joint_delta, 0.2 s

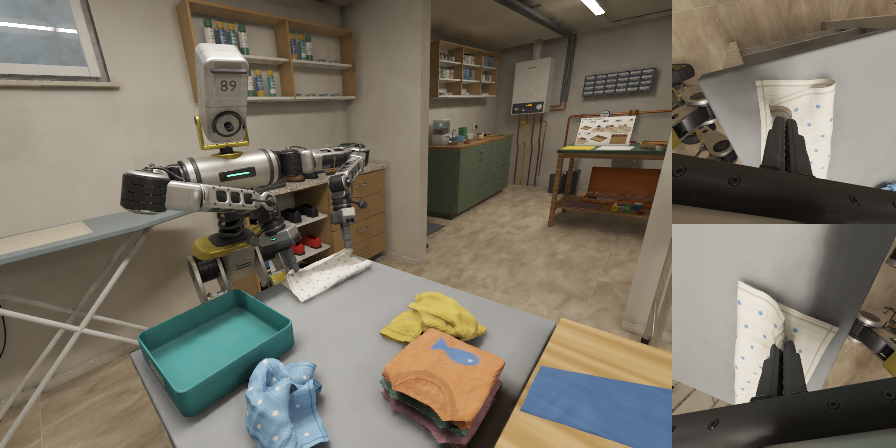R joints 96 14 -109 120 67 -65 -8, 343 35 62, 26 21 -94, -82 -47 -32, 2. L joints 90 84 -107 142 64 -64 -45, 324 255 62, 29 -14 -95, 90 -28 32, 2. Torso joints 341. Base. Camera 1085 -339 460, -77 56 -31, 61 79 -7

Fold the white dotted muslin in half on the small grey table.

R482505468529419518497498 L463527473517418555461498 B500500500
